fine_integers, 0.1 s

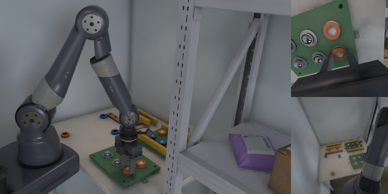R 252 -252 840, 0 0 -100, -31 -95 0, 40. Base. Camera -501 -753 1481, 81 47 -36, 52 -85 5
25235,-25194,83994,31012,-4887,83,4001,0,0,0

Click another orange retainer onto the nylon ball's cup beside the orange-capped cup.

25249,-25209,83870,31016,-4892,101,5501,-15,7,-1
